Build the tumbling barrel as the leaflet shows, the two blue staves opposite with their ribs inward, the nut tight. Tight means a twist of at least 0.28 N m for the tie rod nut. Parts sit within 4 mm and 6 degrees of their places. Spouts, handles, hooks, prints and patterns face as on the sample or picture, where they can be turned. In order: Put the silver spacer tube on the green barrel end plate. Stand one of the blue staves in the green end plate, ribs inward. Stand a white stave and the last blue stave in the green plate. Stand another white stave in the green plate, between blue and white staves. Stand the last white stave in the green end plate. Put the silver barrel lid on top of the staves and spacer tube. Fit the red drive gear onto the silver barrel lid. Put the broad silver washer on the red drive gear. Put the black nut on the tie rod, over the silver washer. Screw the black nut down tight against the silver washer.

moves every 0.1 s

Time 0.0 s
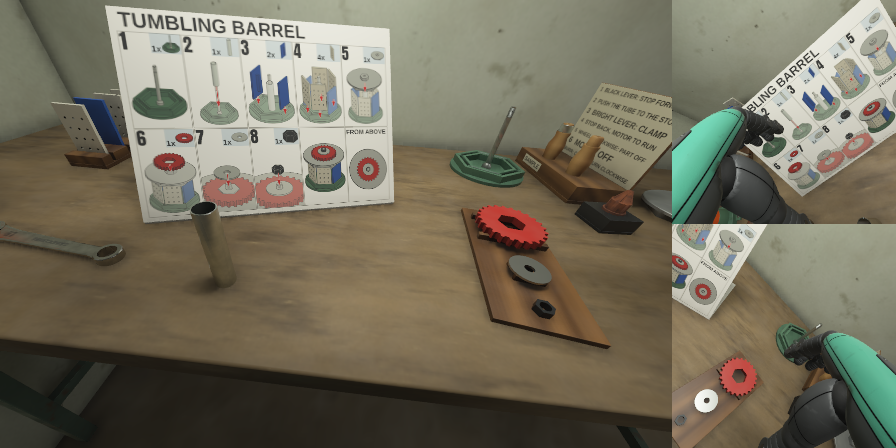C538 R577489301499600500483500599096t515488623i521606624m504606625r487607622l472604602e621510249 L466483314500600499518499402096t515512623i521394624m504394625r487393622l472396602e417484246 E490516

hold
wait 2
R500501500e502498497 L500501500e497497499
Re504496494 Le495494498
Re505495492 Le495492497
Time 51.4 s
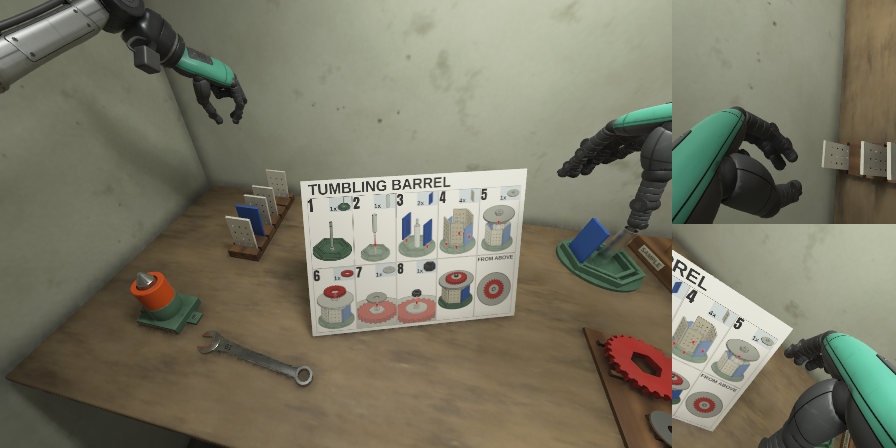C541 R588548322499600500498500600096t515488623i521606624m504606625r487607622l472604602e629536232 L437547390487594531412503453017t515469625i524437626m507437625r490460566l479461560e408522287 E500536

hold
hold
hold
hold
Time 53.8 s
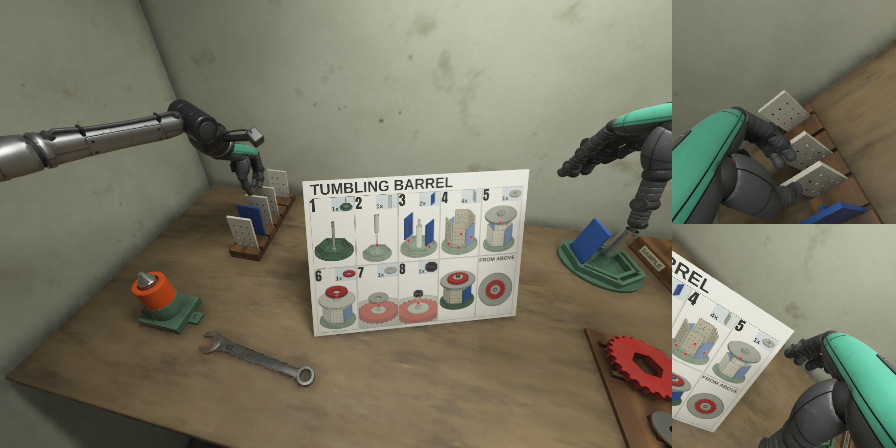C541 R588548322499600500498500600096t515488623i521606624m504606625r487607622l472604602e630536232 L445588383500600500481500402021t515471625i523435626m507435625r490460566l479461560e403530284 E500536

hold
hold
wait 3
L499500500
hold
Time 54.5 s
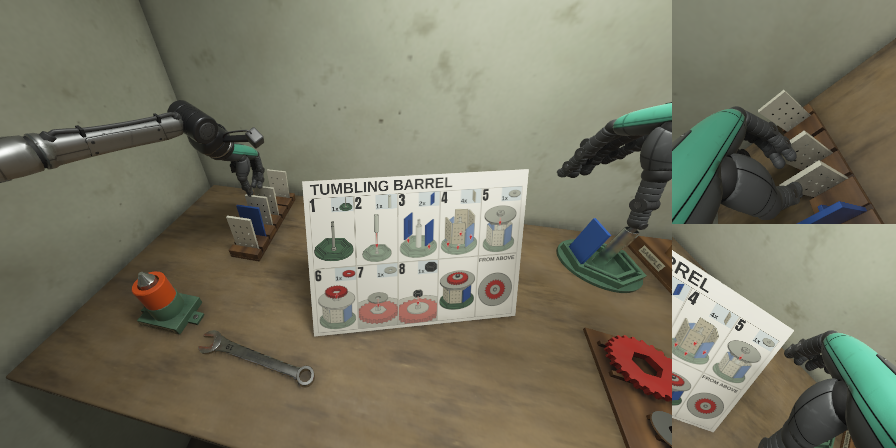C541 R588548322499600500498500600096t515488623i521606624m504606625r487607622l472604602e630536232 L445588383500600500481500402021t515471625i523435626m507435625r490460566l479461560e403530284 E500536

hold
L500499500
hold
L500503501500499500500
L500511502
L501516501
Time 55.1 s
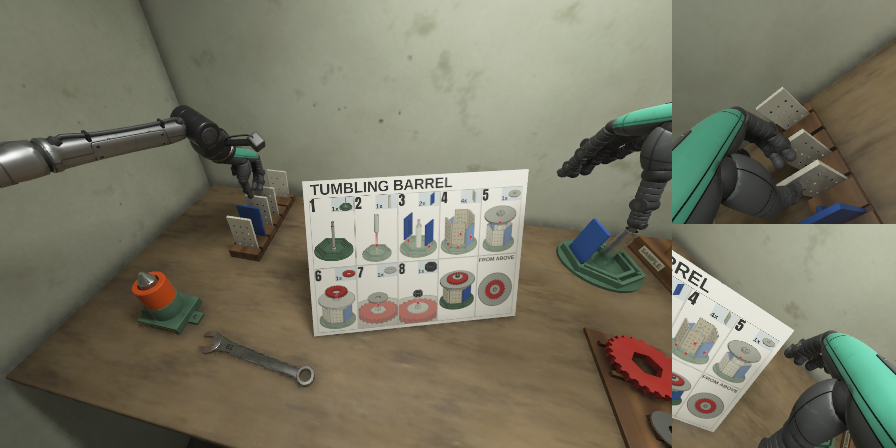C541 R588548322499600500498500600096t515488623i521606624m504606625r487607622l472604602e630536232 L445591384500600500482500402021t515471625i523435626m507435625r490460566l479461560e403531285 E500536

L501515501
L500514500
L500512500
L500509500
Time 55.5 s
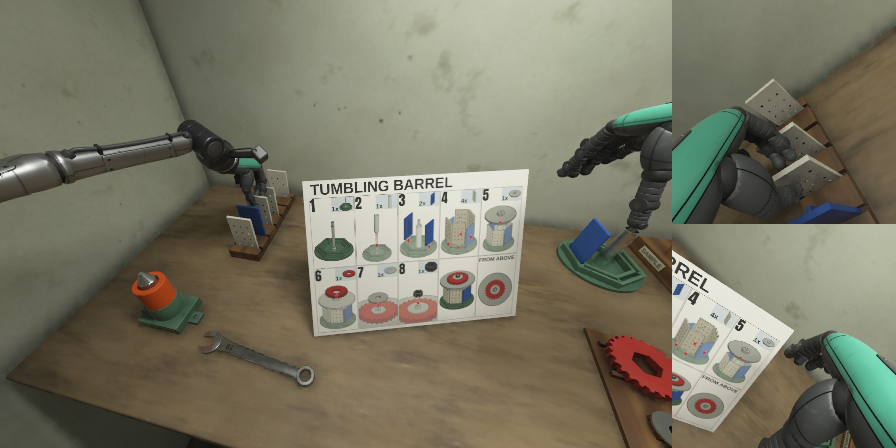C541 R588548322499600500498500600096t515488623i521606624m504606625r487607622l472604602e630536232 L445597384500600500482500402021t515471625i523435626m507435625r490460566l479461560e404533285 E500536

hold
hold
hold
Lt500493500i500507500m500505500
hold
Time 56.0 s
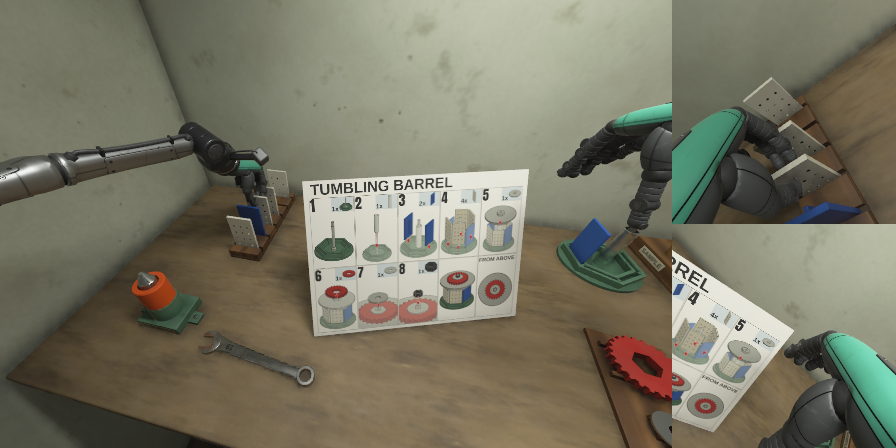C541 R588548322499600500498500600096t515488623i521606624m504606625r487607622l472604602e630536232 L445597384500600500482500402015t515468625i523438626m507438625r490460566l479461560e404534285 E500536

Lt500493499i500507499m500505500
Lt500494499i500507499m500505500
Lt500495500i500506500m500505500
Li500505500m500505500
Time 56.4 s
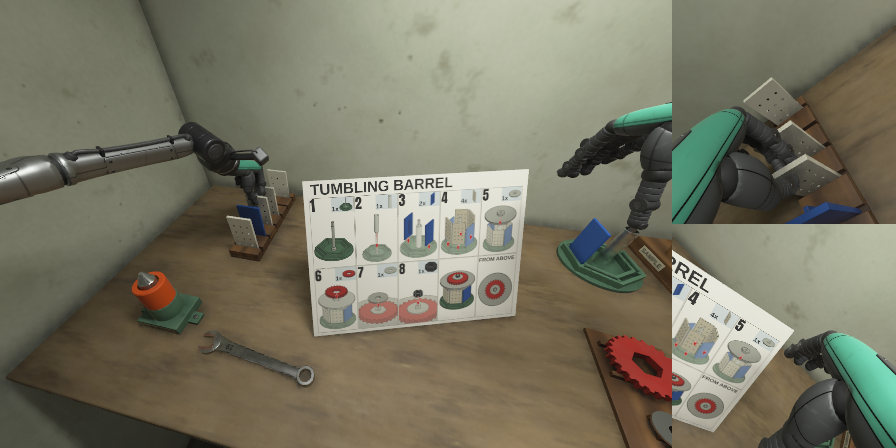C541 R588548322499600500498500600096t515488623i521606624m504606625r487607622l472604602e630536232 L445597384500600500482500402004t515463625i524445626m507444626r490460566l479461560e404534285 E500536

Lt500502500i500500499m500506500
Lt501496498i500504498m499502499
Lt501489496i499506498m499503498r500500499l500500499
Lt502483494i498508498m499504497r500500497l500500497
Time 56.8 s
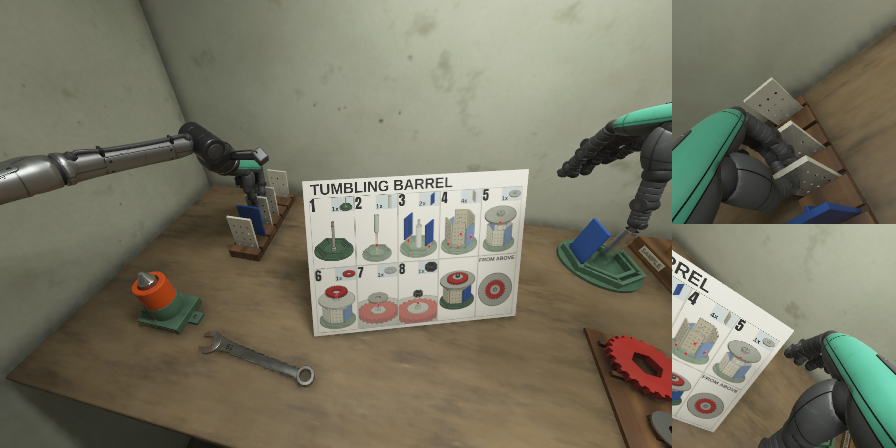C541 R588548322499600500498500600096t515488623i521606624m504606625r487607622l472604602e630536232 L445597384500600500482500402003t515463624i524446625m506445625r490460566l479461559e404534285 E500536

L500492500t502483494i498508497m500505497
L500477499r500500497l501500497
L499462499i498509497r500500497e498484498
L499451499l501500498e500479499
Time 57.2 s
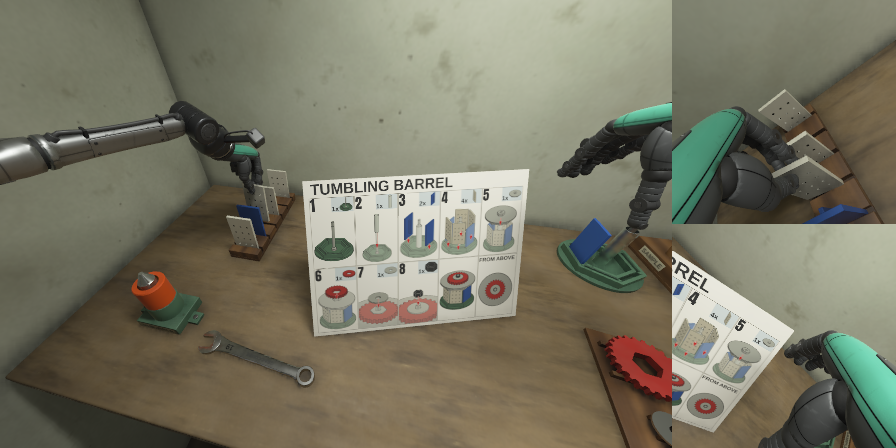C541 R588548322499600500498500600096t515488623i521606624m504606625r487607622l472604602e630536232 L445586384500600500482500402001t515462624i524447626m507445625r490460561l479460556e403530285 E500536

L500445499t502485495m499506497r500500497l500500498e501479498
L500443499e503479499
L501448490499501500500r500499497l500500498
L504457475499504500500
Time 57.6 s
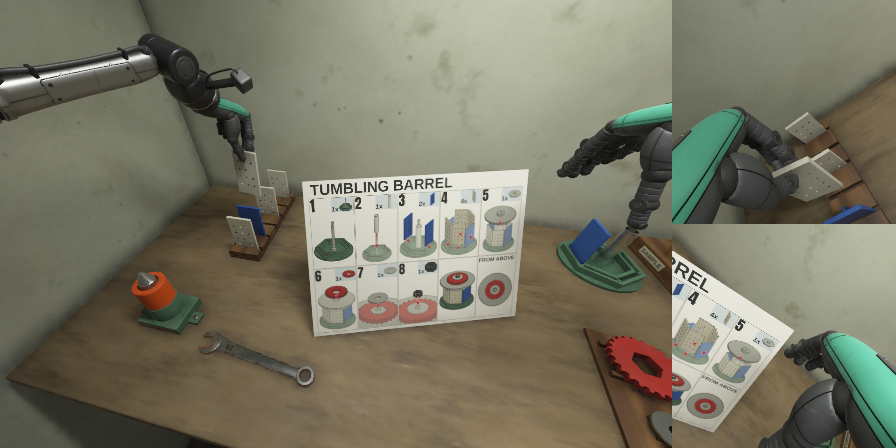C541 R588548322499600500498500600096t515488623i521606624m504606625r487607622l472604602e629536232 L446563381500600499480499402001t514462624i524447626m506445625r490460558l479460553e403521283 E500536

L506468461500506500500l500499498
L508477451500507500500
L508483447500508500500r499499499e473495471
L509485446500509500500e475497471
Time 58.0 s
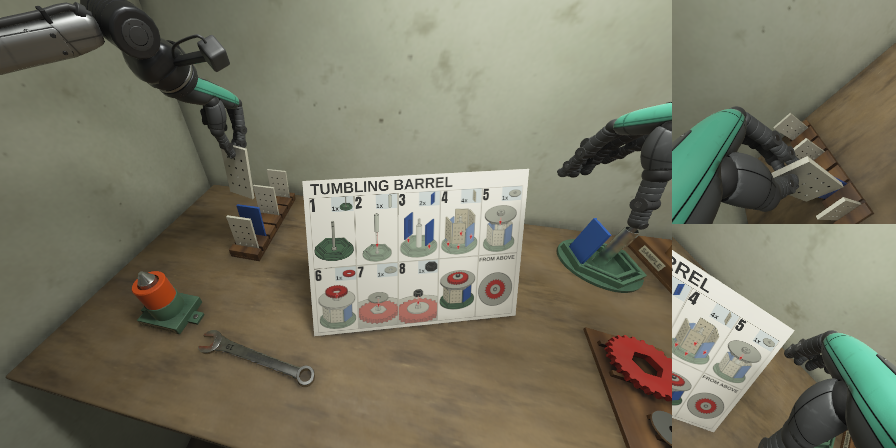C541 R588548322499600500498500600096t515488623i521606624m504606625r487607622l472604602e630536232 L449553363500600501471501404001t514462624i524447626m506445625r490459557l479459552e392518272 E500536

L509487446499509499500r500499499l500499499e478499472
L509486447499508499500
L509488447499508500500
L509486448499508500500r499499499
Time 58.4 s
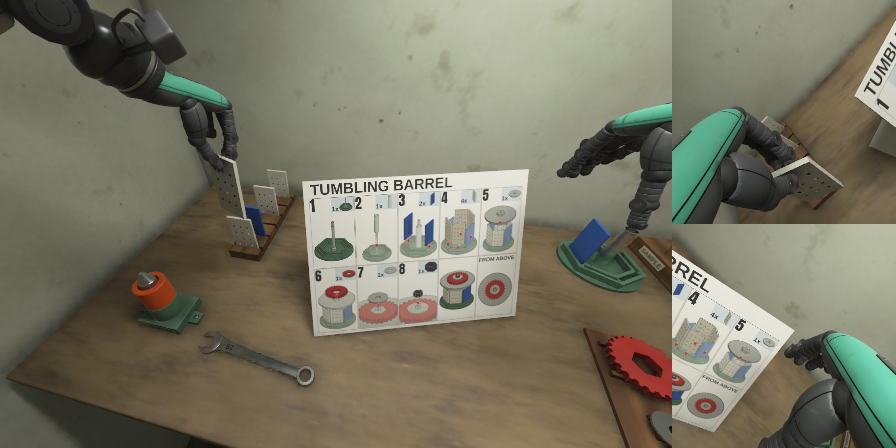C541 R588548322499600500498500600096t515488623i521606624m504606625r487607622l472604602e630536232 L454547338500600501458501409001t514462624i524447626m506445625r490458556l478458551e384519260 E500536

L507488454499507500500
L506491464499506500500
L504494477
hold
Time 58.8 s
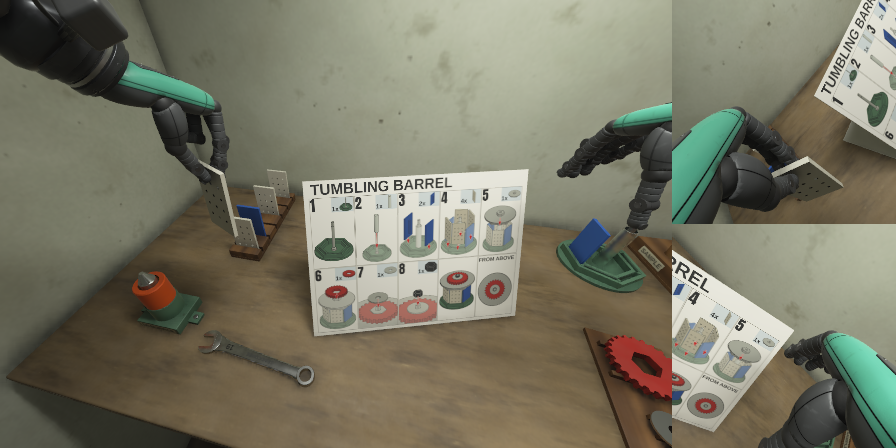C541 R588548322499600500498500600096t515488623i521606624m504606625r487607622l472604602e630536232 L456543325500600501452501412001t514462624i524447626m506445625r490458556l478458551e380520253 E500536

L501500499499501500500
Li497509496r500499500
L500500500
hold
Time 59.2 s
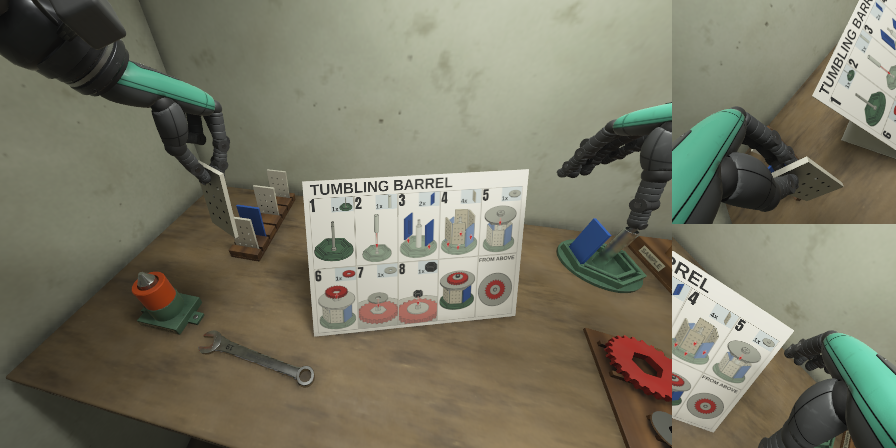C541 R588548322499600500498500600096t515488623i521606624m504606625r487607622l472604602e630536232 L456543324500600500452500413001t514462624i523447626m506445625r490457556l478458551e380520253 E500536

Ri501500500r500492501l500499501
Ri502500500m501500500r500462496l502480507
Ri502500500m502500500r502437471l505448498
Rm502500500r502447450l507438471
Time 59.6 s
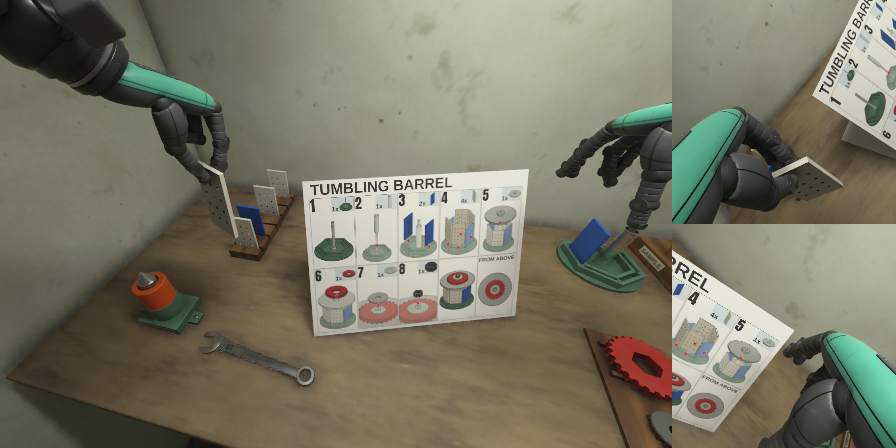C541 R588548322499600500498500600096t515488623i523606624m505606625r488552605l475564607e630536232 L456543324500600500452500413001t514462624i523447626m506445625r490457556l478458551e380520253 E500536

Rr502475452l505460452
Rr501496474l502487464
Rl500500483
Rr500500498
